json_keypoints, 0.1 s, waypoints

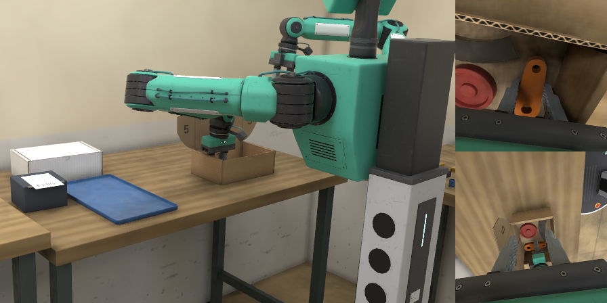R 506 -187 284, 1 18 -98, -100 2 -1, 44. L 523 79 22, 7 0 -100, 1 100 0, 36. Base. Camera -840 1307 571, 71 -66 -25, -67 -74 5
{"right": {"points": [504.7, -208.5, 402.0, 537.8, -187.6, 284.1, 473.8, -186.5, 283.7]}, "left": {"points": [515.3, 79.3, 141.8, 523.6, 107.6, 22.1, 523.0, 51.2, 22.0]}, "base": [0.0, 0.0, 0.000]}

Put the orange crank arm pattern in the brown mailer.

{"right": {"points": [504.7, -208.4, 401.9, 537.9, -187.9, 284.0, 473.9, -186.5, 283.6]}, "left": {"points": [515.3, 79.4, 140.8, 523.2, 115.5, 21.1, 523.0, 43.7, 21.0]}, "base": [-0.1, 0.1, 0.000]}
